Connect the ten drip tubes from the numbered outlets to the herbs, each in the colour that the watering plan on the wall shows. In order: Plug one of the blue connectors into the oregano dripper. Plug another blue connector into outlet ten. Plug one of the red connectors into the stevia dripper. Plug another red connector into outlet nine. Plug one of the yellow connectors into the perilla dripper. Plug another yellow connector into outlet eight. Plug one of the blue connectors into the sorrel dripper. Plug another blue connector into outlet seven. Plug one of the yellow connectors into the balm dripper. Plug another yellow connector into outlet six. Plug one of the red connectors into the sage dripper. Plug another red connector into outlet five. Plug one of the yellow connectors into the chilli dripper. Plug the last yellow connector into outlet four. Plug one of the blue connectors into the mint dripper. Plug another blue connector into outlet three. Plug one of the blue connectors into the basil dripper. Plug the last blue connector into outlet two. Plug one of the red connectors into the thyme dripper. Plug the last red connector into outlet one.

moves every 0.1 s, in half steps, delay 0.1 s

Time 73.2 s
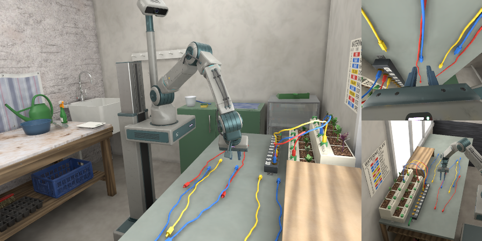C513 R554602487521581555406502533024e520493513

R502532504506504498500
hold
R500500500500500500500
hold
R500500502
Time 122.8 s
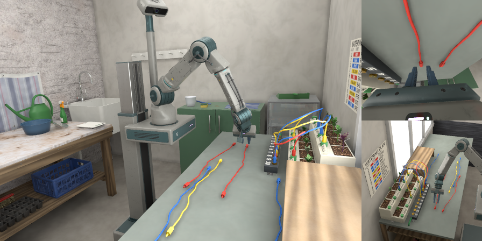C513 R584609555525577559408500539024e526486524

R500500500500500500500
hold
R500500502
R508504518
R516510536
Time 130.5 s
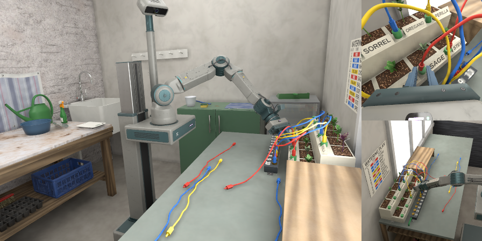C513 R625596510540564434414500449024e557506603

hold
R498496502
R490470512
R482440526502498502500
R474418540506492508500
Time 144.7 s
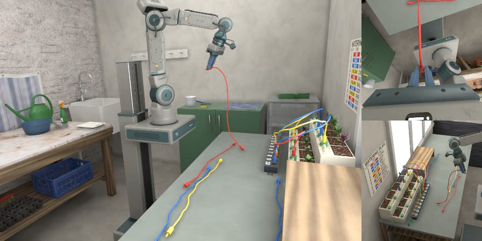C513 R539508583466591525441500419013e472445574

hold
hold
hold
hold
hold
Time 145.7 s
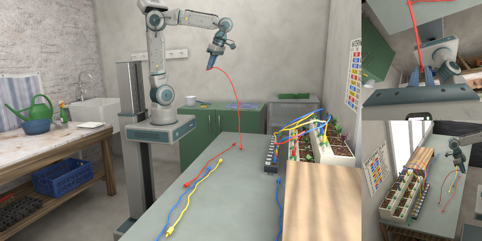C513 R539508583466591525441500419013e472445574

hold
R502498496
R508490474498506496500
R514482448496512494500
R515482432494522492500
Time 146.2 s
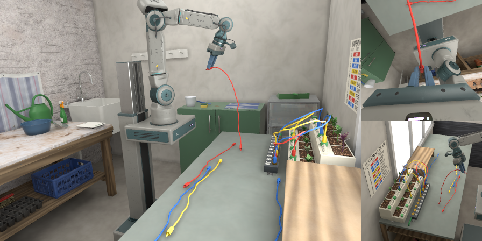C513 R540507581467591525440500420013e472445574

R513488430490530490500
R513492432488536490500e484502484
R509494432490536490500
R511498432490536490500
R511498434488536492500
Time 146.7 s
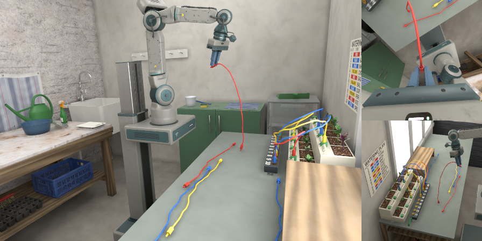C513 R543504564481595525421500438013e469445572

R509500434488536494500
R509500432488538494500
R509500430492538496500
R509500430496538498500
R511500430498538500500
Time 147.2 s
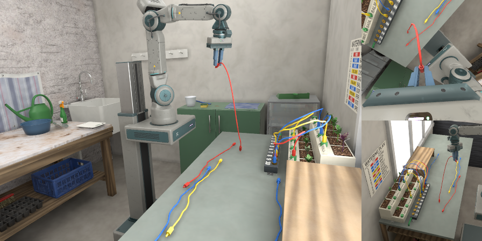C513 R545504546494598520405501468013e470445572

R511500428500540500500
R509500428500540500500
R509502428500538500500
R511504430498538500500
R513508432498538500500
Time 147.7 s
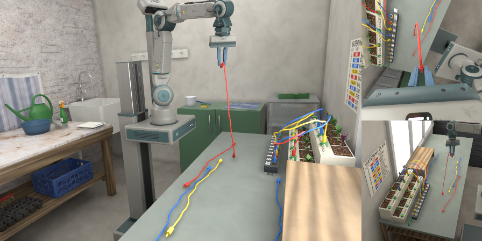C513 R548504527501598521400500503013e484446575

R513512432500540500500
R513516428500538500500
R517526420500532500500
R521534414498524500500
R523536418498514500500
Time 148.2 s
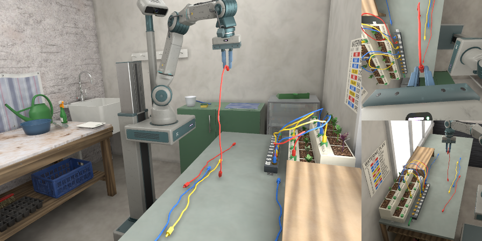C513 R552507508508598520406500535013e503450572

R521534436e564536461
R516540482
R514550528
R517560562
R519568572
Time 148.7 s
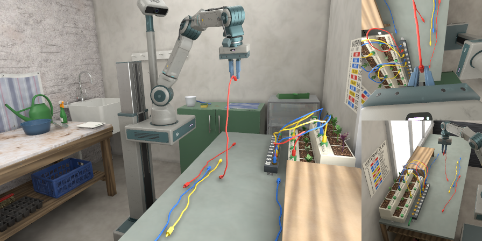C513 R557518498509598519409500541013e515456567

R521574576494498502500
R519574576488496506500
R519572576482490508500e491494554
R521572572478484508500
R521572572474478508500
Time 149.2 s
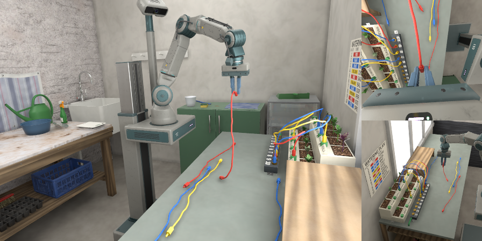C513 R562537517505599512408500538013e511453579

R521570572472476508500
R523570570472476506500
R527570568474476506500
R541564564474476504500
R561556555474476502500
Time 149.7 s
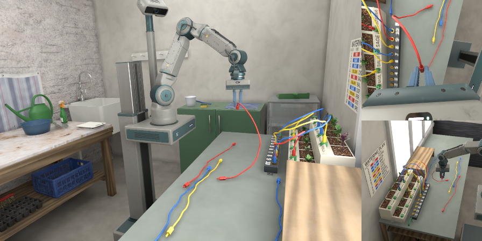C513 R568556535498599488402500518013e512455593

R582540539472476502500
R598526523472476500500
R606516509472474498500
R608510501472474498500
R604506483472474496500e556564537
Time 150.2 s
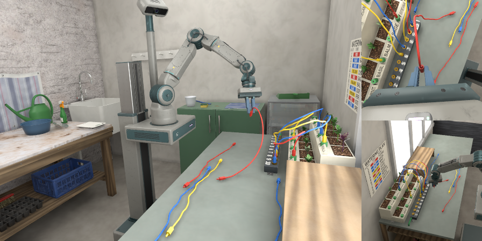C513 R590566545501593464400500496013e526467609

R600506465472474494500e554562523
R585506441472474492500
R569506421472476492500
R555508407472474490500
R545512402474476490500
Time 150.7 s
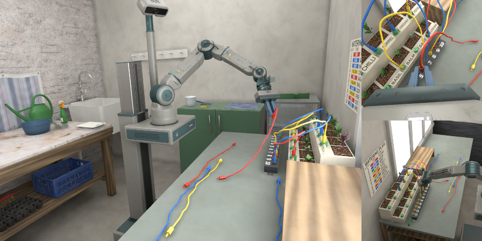C513 R614568534515581444403500474013e540482613

R539530404474480488500
R535550414474486488500
R527572434476492490500
R518582454482498492500
R508574470488500494500
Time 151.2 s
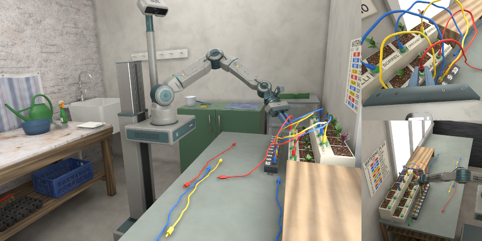C513 R624578512531565430409500459013e552498609

R504556480
R500530490
hold
hold
hold
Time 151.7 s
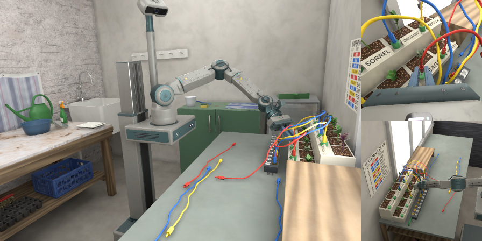C513 R626591508533560427409500459013e557511610

hold
hold
R502502504500500498500
R504506508500500496500
R502512506
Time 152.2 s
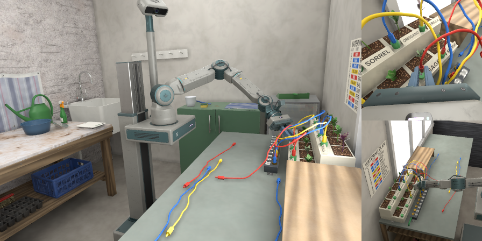C513 R626591508533560427409501459013e557511610

R500516502
R500522500
R502524500502500500500
R500528500504500502500
R500532500
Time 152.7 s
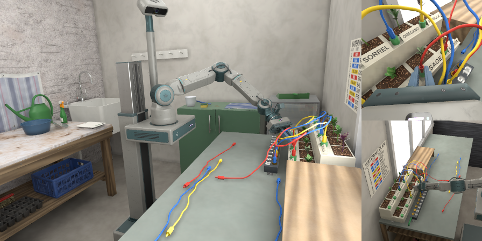C513 R626594509534559427409502459013e558515611

R500530500
R500520500
R500510502
R500502502502500502500
R498498502
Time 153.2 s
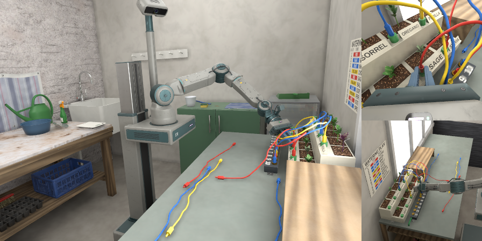C513 R626596509534559427409502459013e559517611

R498496502500500500500
hold
hold
hold
R498498502500500500511
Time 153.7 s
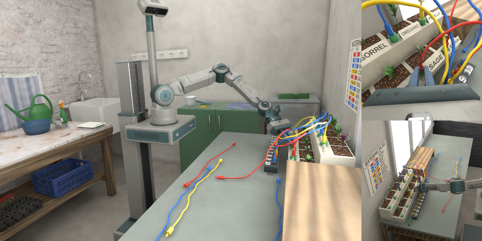C513 R626596509534559427409502459013e559516611

R498500502
hold
R500500498
R498496502
R490476520
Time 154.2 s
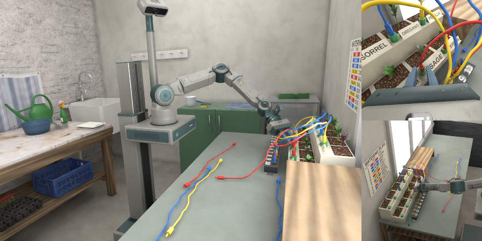C513 R626596509534559427409502459024e559516611

R482452544502500502500
R473442568510494504500
R465448584520490510500
R463462588526486514500
R463474586530484516500
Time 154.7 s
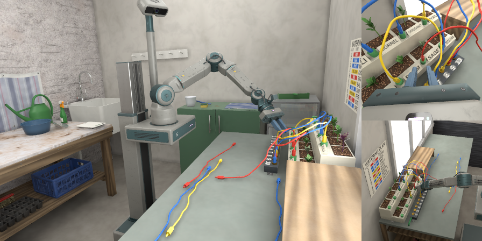C513 R620585524534567434411502455024e550500616

R457486582532482518500
R447490569532482520500
R434500531530480522500
R426508489530480522500
R430514453530482522500
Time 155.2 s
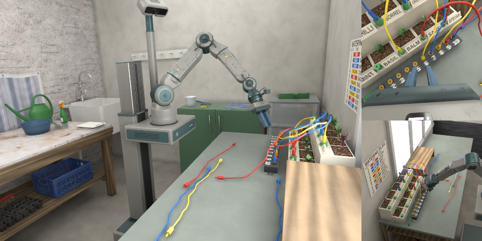C513 R606582539530587460419501441024e536473601

R437514437528482524500
R441516431528482524500
R441516427528482524500
R439516425526482526500
R441518427524482528500
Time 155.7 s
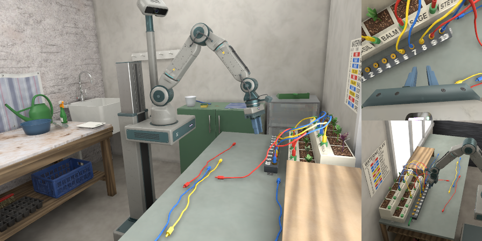C513 R589586522515598487429501429024e529466566

R441518429524482528500
R441518427524482528500
R439518425522482528500
R439518427520482530500
R439518429518482530500
